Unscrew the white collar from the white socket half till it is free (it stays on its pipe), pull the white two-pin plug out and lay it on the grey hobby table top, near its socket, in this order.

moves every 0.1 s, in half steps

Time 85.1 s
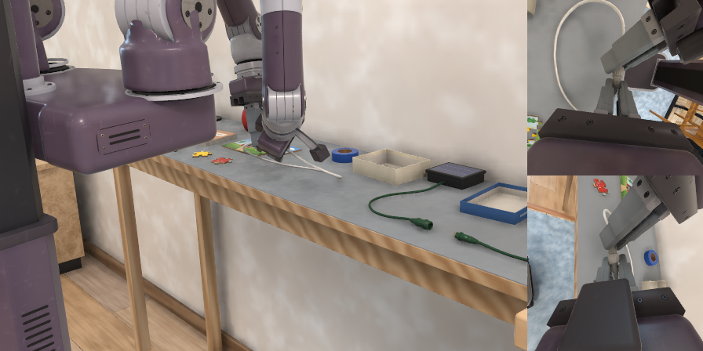C517 R500589577497556583551430549017e499489525 L494586581508595469429484431012e458473581

R502494501543498454500 L500502500485500514500
R500494500542498456500 L500502500487500513500
R498494499538498458500 L500502500488498514500
R497496498532500464500 L500500500489498512500
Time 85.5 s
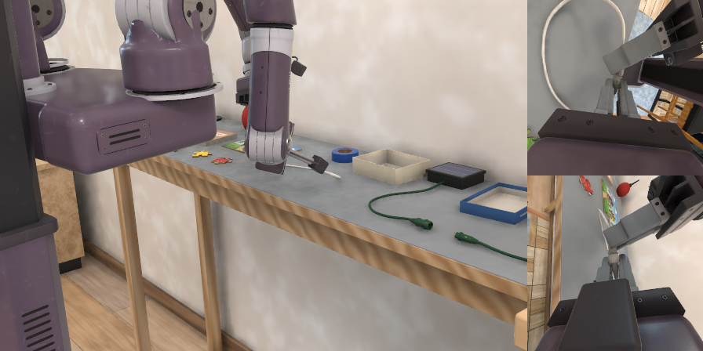C517 R501588578509531595528408527017e497504525 L494587581498592460432470433012e460479584

R498496496526500472500 L500500500490498508500
R496498495519498479515 L500500500494498506500
R496500495512498486500 L502500501498500503500
L500500500
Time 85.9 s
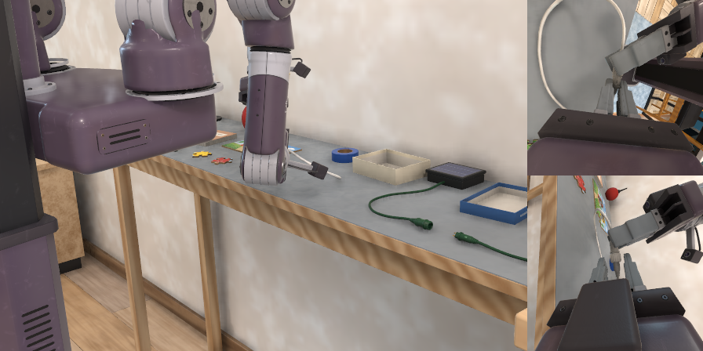C517 R501588577513514598512402513032e496513525 L494587581494590456433463435012e461482585

R499502502494500508500 L499502497502500497500
R499504502479500524500 L499502497507500490500
R497508501463498540500 L499502497513500485500
R496510499452498552500 L499500497519500479500
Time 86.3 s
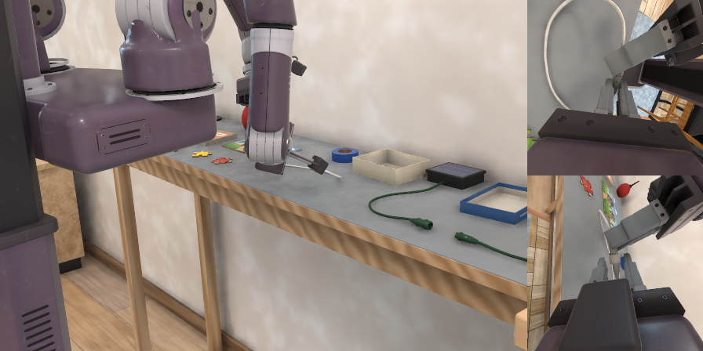C517 R500589578507535593533411532032e497504525 L494587581501593462431474433012e460479584

R494510498445498560500 L498500499520500477500
R493508496442498560500 L500500500520500477500
R493506496442498560500 L503502499521500476500
R493506496441500562500 L503502499521500476500
